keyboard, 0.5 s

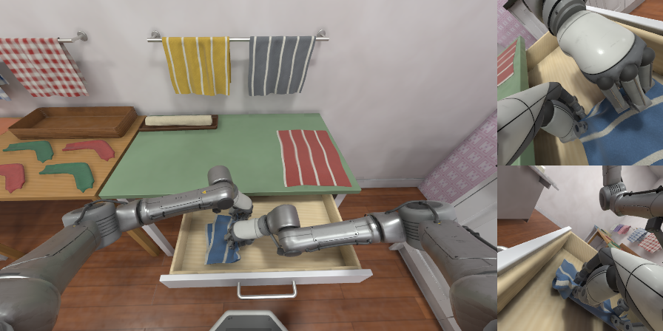R -46 697 267, -29 96 0, -96 -29 -1, 0, tips 18 44 133, 25 60 136, 6 62 135, -12 57 132. L -48 699 376, -29 96 0, -96 -29 -1, 1, tips 18 -45 132, 25 -60 134, 7 -63 134, -11 -58 132. Base. Head 0 46. Camera 1428, 0 72 70, 100 0 0

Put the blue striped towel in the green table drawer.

R> d16 f13 w1 j1 x1 L> d16 f13 j1 x1
